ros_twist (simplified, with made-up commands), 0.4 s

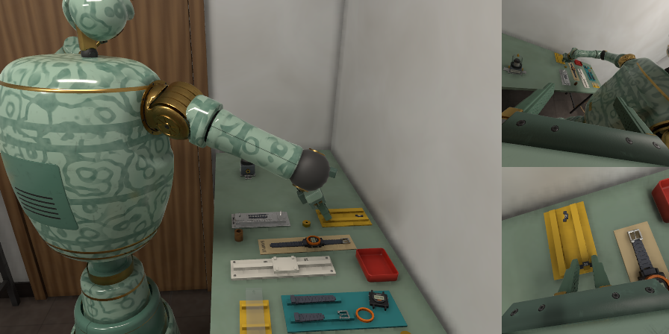R 422 -506 836, 24 -45 -86, -89 -46 -1, 23. L 350 212 1220, -12 -95 -30, -92 -1 39, 110. Base. Camera -622 -736 1499, 82 38 -43, 43 -90 0

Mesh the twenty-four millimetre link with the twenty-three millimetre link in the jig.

right_twist: {linear: {x: -0.055, y: 0.138, z: 0.057}, angular: {x: 0.00, y: 0.00, z: 0.02}}
right_gripper: {position: 0.020}
left_twist: {linear: {x: 0.000, y: 0.000, z: 0.000}, angular: {x: 0.00, y: 0.00, z: 0.00}}
left_gripper: {position: 0.110}
cmd_vel: {linear: {x: 0.000, y: 0.000}, angular: {z: 0.000}}
